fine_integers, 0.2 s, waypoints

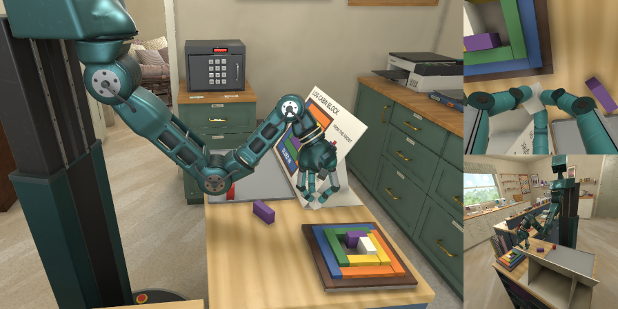R 562 54 115, 6 2 -100, -91 41 -5, 17, tips 0 -22 152, 7 4 152, -18 10 153. Base. Camera 476 -660 589, -16 87 -46, 98 18 0
56238,5382,11512,-16774,25859,-243,1705,0,-2159,15201,748,432,15229,-1754,1013,15259,0,0,0

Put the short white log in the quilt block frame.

60818,637,11191,-14569,27141,-322,225,0,-1787,15051,634,224,15200,-1344,507,15000,-4,-2,0
